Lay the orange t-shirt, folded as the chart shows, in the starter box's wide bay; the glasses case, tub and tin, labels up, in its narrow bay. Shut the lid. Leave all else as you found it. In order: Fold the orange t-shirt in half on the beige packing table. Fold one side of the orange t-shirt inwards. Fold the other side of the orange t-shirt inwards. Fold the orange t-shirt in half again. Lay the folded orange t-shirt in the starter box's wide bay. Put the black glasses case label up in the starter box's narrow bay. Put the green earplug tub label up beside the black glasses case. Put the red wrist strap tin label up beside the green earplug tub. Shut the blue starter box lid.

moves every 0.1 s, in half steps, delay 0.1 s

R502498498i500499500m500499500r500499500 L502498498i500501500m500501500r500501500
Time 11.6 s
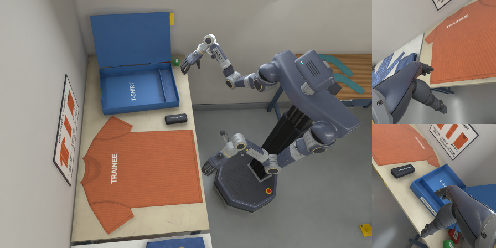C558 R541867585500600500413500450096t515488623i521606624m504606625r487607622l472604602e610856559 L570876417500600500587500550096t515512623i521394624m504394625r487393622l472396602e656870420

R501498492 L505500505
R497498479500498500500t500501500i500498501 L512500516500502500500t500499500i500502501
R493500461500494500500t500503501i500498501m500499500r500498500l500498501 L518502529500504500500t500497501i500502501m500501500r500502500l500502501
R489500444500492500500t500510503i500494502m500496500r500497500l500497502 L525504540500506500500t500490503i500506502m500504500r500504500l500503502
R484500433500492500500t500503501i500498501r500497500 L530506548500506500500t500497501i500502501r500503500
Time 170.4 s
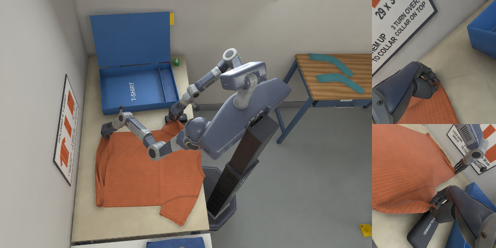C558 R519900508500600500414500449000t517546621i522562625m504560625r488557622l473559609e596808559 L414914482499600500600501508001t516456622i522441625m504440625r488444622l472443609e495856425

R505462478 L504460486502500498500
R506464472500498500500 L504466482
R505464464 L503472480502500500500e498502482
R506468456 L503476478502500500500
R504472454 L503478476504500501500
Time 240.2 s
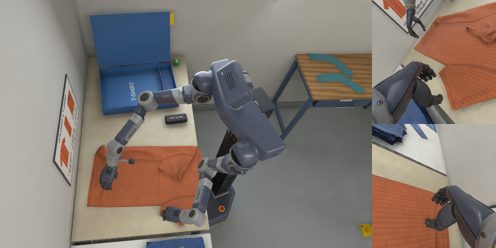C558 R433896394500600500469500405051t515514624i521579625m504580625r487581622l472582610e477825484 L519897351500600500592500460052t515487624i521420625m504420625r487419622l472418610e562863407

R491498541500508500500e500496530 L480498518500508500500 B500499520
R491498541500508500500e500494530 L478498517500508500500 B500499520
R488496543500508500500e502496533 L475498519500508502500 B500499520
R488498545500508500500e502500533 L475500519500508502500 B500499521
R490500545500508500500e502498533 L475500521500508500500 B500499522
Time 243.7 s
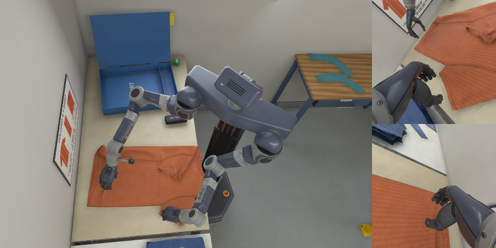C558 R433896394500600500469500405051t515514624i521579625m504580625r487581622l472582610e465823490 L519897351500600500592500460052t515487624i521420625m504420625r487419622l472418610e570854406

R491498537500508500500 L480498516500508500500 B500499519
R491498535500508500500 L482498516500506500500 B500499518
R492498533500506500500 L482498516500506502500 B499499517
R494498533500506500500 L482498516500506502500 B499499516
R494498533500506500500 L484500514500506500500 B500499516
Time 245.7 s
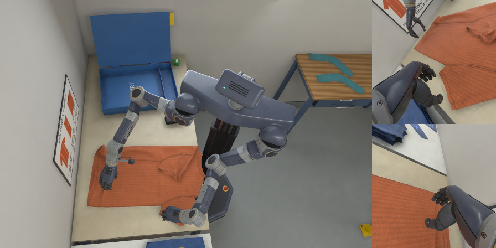C558 R433896393500600500469500405051t515514624i521579625m504580625r487581622l472582610e466820488 L519897351500600500592500461052t515487624i521420625m504420625r487419622l472418610e572850406

B500500501
L502500502
hold
hold
hold
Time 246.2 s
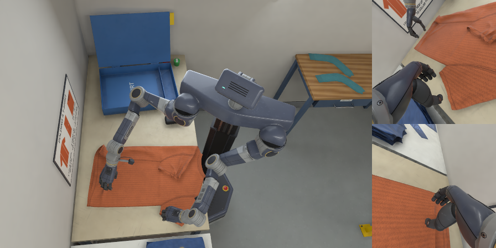C558 R433896393500600500468500405051t515514624i521579625m504580625r487581622l472582610e466820488 L519897351500600500592500461052t515487624i521420625m504420625r487419622l472418610e572850406

R500498500
R493498493 L508500503
R482500484500498500500t500501500r500499500 L514504504
R469502472500496502500 L520508505
R458504464498496502500t500502500i500499500m500499500l500499500 L521512507500500502500t500499500i500501500r500501500
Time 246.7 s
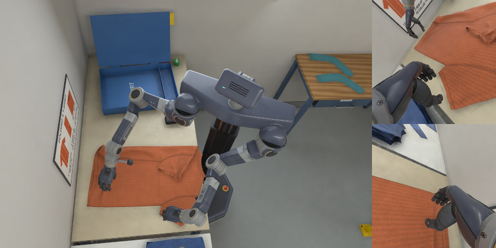C558 R431897392501600500469500405051t515514624i521579625m504580625r487581622l472582610e465821485 L520897351500600500592500461052t515487624i521420625m504420625r487419622l472418610e572850406

R455508462498494500500t500501500 L523516507
R455512462498494500500r500499500 L523520507t500498500
R456516464498494502500m500499500 L519522509502500502500t500499500m500501500
R460520469500494502500t500501500r500498500l500499500 L517524506
R461520471500496502500t500505500i499497500m500498500r500499500e489514444 L516526504
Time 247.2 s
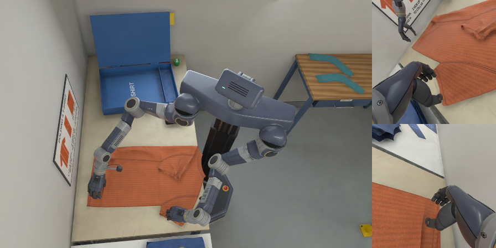C558 R419900381501600499474499403049t515515624i521579625m504579625r487579622l472581610e461826472 L525902353499600500592501461050t515485624i521421625m504420625r488420622l472418610e577854409

R467524474498496502500t500501500i500499500m500499500e493516445 L513528506
R472532480 L509528505
R478540485i500501500 L506528503
R483536490 L506522503
R491526493 L504516503
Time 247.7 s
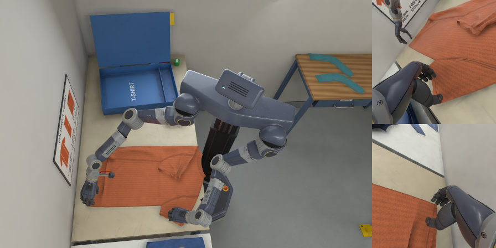C558 R410909374500600498477499403046t515516624i521577625m504577625r487578622l472580610e460831457 L527910354499600501592501461050t515486624i521421625m504421625r488420622l472418610e580856409

R498512498
hold
hold
hold
L502500500
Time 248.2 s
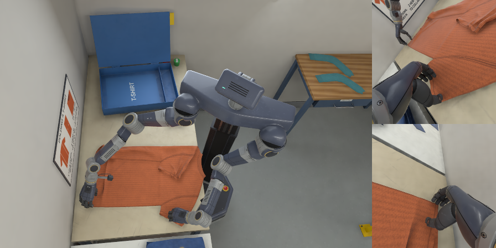C558 R408912373500600498477498403047t515516624i521578625m504577625r487578622l472580610e461833453 L528912354499600501592501461050t515486624i521421625m504421625r488420622l472418610e580857409

hold
R504496499
hold
hold
hold
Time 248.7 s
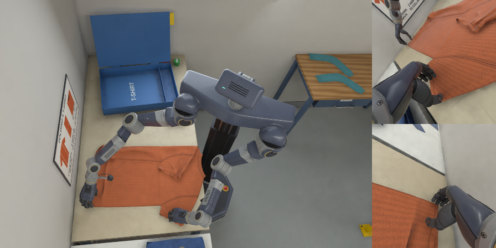C558 R408912373500600498477498403047t515516624i521578625m504577625r487578622l472580610e461833453 L528912354499600501592501461050t515486624i521421625m504421625r488420622l472418610e580857409

R504502503 L502504502
R504508503 L502508502
R503510504 L502512500
R503510504 L502512500
R503510504 L504510501
R503508504 L504510501
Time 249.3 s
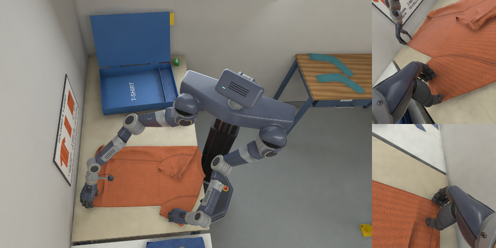C558 R408915374500600498477498403047t515516624i521578625m504577625r487578622l472580610e461835453 L527915354499600501592501461050t515485624i521421625m504421625r488420622l472418610e581857409

Lt500501500
hold
Lt500501501
Rr500497500l500497500 L502504500t500500501r500503500l500503500
Rt500504500i500498500m500498500r500494500l500494500 Lt500494500i500503500m500502500r500506500l500506500
Rt500509499i500495499m500497499 Lt501487498i500506499m500503499
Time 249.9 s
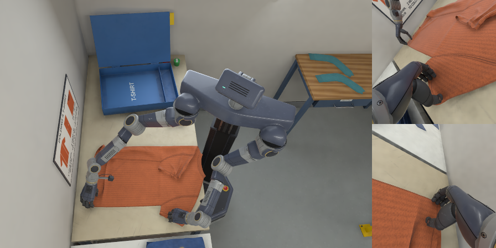C558 R408915374500600498477498403046t515517624i521578625m504577625r487578622l472580610e462835452 L527915354499600501592501461050t515485624i521421625m504421625r488421622l472418610e581857409

Rt501512498i500494499m500496499r500496500 Lt501483497i500509499m500504499r500504500l500504500
Rt501513498i500494499m500496499r500497500l500498500 Lt501484497i500509499m500505499r500503500l500503500
Rt501510499i500495500m500496500r500497500l500497500 Lt501491499m500505500r500504500l500504500
Rt500505500r500497500l500496500 Lt500498500r500505500l500505500
R504500503t499500500m500498500r500496500l501496500 Lt500503501i500502500m500503500r500505500l500505500
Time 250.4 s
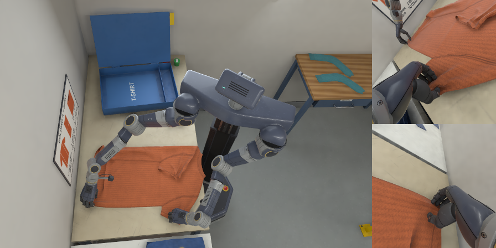C558 R408916374500600498477498403026t516530622i521570624m504572624r487571622l472573610e462835452 L527916354499600501592502461024t516467622i521430624m504427624r488428622l472426610e581857409

Rt499498500r500498500 Lt499504501m500501500r500503500
Rt499495501i500501500r500501500l500501500 Lt499507502i500499501m500500501r500499500l500499500
Rt499493502i500503501m500502501 Lt499507502r500497500l500497500
Rt499492502i500501501m500499501r500502500l500503500 Lt499507502i500498501r500496500l500496500
Rt499496502i500498501m500497501r500499500l500500499 Lt500504501i500501500m500502500r500500499l500500499
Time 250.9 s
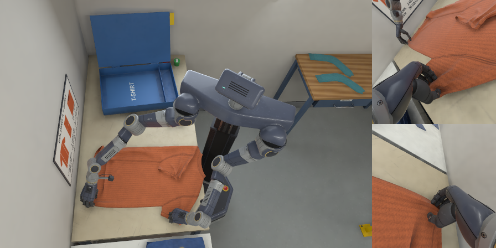C558 R408916374500600498477498403028t515528623i521570625m504571625r487569622l472571610e462835452 L527916354498600501592502461028t515472623i521430625m504429625r488430622l472428610e581857409

Rt500504500i500497500m500498500r500496500l500496500 Lt500498500m500501500r500505500l500505500
R503504504t501513497i500493498m500497499r500495500l500495500 Lt501493499i500504499m500501500
Rt501514497i500493498m500497499r500495500l500495500 Lt501491498i500505499m500501500
Rt500507498i500497499 Lt501494499
R502500500t500499500i500501500m500499500 Lt500499500i500502500m500501500r500501500l500501500
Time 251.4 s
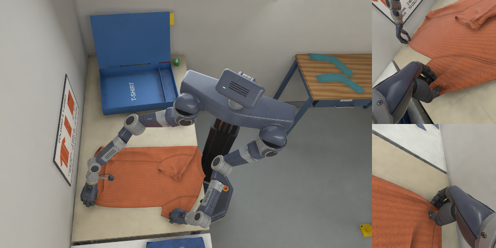C558 R408916374500600498477498403013t516538622i521563624m504567624r487564622l472566609e462835452 L527916354499600501592502461020t516467623i521433625m504431625r488434622l472432610e581857409

Ri500501501r500499500l500498500 Lt500499500i500502500m500501500r500502500l500502500
Rt499497502i500501501 Lt500497500i500503500m500502500
R504500503t499500501 Lt500494499i500504500m500503500
Rt500506499i500496499m500498500r500499500 Lt501488496i500508498m500504499r500501500l500501500
Rt500508498i500495499m500497500r500498500l500499500 Lt501490497m500504499r500502500l500502500
Rt500508497i500494498m500496499 Li500507498m500504499r500503500l500503500
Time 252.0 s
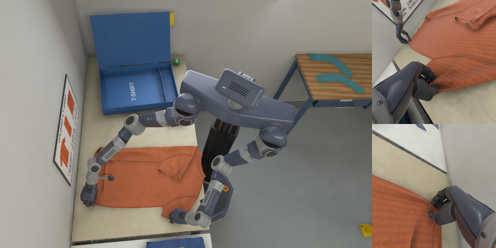C558 R408916374500600498477498403011t516538622i521562624m504565624r488562622l472564609e462836453 L527916354498600501592502461006t516458621i521438624m504435624r488437622l472435610e581857409

Rt500508497i500495498m500496499r500498500l500498500
R504500503t501509496i500494498m500496499r500498500 Lt500494498i499506499m500503500r500502500
Rt501513495i499492498m501496499 Lt501489496i499508498m500504500l501501500
Lr500502500l501502500
Rt502515493i499490497m500496499r500499500l500499500 Lt501488495i500510497m500504499r500502500l500503500
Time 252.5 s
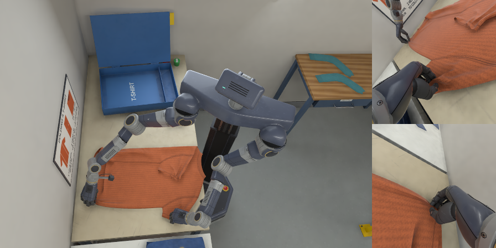C558 R409916375500600498477498403001t516544621i521560624m504561624r488559622l472562609e462836453 L527916354499600501592502461000t516455620i521440624m504439624r488440622l472438610e581857409

R502500502t502517492i500488496m500495499l500498500 Lt501487495i500511497m500504499r500502500
Rt502518492m500494499r500499500 Lt502485493i500513496m500505499r500502500l500502500
Rt502519491i500487495m500494498r500498500 Lt502483491i499515495m500505498r500502500l500502500
Ri499486495l500498500 Lt502482491m500505498r500502500
R504500503t502520490m500493497r500498500 Lt502481490i499515494m500505498r500502500
Li499516494l500501500
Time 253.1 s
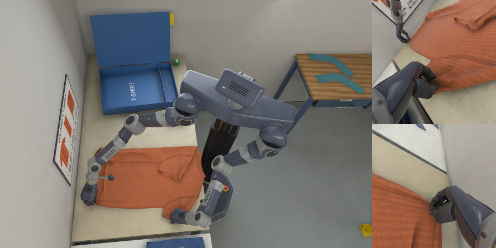C558 R409916375500600498477498403000t516545621i521560624m504560624r488557622l472559609e462836453 L527916354498600501592502461000t517454621i521440625m504442623r488444622l472442610e581857409

Ri499485495 Lm501505498
Rm501493498r500499500 Lt502480490r500501500l500501500
hold
Rt503521490r500499500l501499500
Ri500484494m500493497r500499500 Lm500505498
Rl500499500
Rt503522489m500492497r500499500l500499500
Rt502522489 Li499517494l500501500
hold
R502498502r500499500 L502498502
R504492503 L502492502m500505498r500501500e493496505
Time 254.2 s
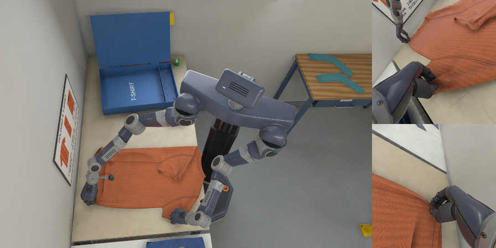C558 R409916375500600498477498403000t517544622i522559625m504559625r488555622l473557609e462836453 L527916354499600501592502461000t516454621i520440625m504443624r488445622l472444610e581857408

R503486504 L501484506
R501480506l500499500 L501474510
R503478508e492486511 L502470512t503479489i500518493m501505498
R503478508500498502500 L502470512
R503480506498496502500i498483494 L502472516
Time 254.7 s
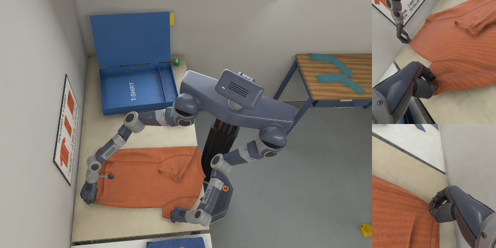C558 R409913376500600498477498403000t517545622i522560625m504559625r488554622l472556609e461834456 L527911355499600501592501461000t516454621i520440625m504443624r488446622l472444609e580857411

R503484506498496500500 L502472516
R501484506498496500500 L502474518
R501486508496494499500t502523488r500499500 L502474518498500498500
R503488508i499483493m501492497 L501476520
R503490508498496502500 L503480521
